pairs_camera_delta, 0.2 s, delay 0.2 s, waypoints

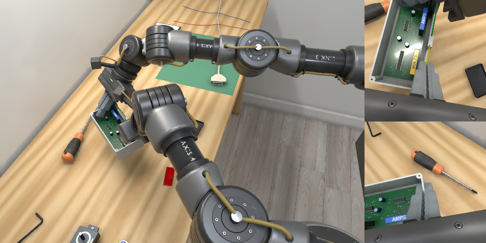R -237 -28 879, -56 77 31, -57 -63 52, 2. L -124 22 818, -30 17 94, 82 -46 35, 1. Camera 747, -1 -67 -75

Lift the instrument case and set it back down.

R: position x=+0 y=-1 z=-1 rotation rx=-0.8 ry=+0.5 rz=+0.3 grip=-2 | L: position x=+0 y=+1 z=+2 rotation rx=+0.0 ry=+0.1 rz=+0.0 grip=+8
